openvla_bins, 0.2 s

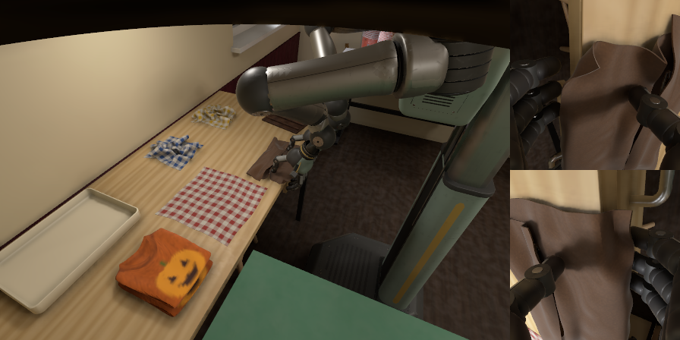R 169 -61 1124, -49 49 72, 75 66 6, 53, tips 0 -37 145, 23 34 147, 0 34 146, -23 34 146. L 102 24 1018, -43 53 73, -78 -63 -1, 59, tips 0 39 145, 23 -37 146, 0 -37 147, -23 -37 146. Base. Camera 1446, 1 -77 -64

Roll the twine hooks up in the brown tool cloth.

128 126 127 126 133 122 103 128 124 129 128 128 128 128 130 129 128 129 129 127 127 127 125 131 124 110 128 128 128 128 128 128 128 128 128 128 128 128 128 128 128
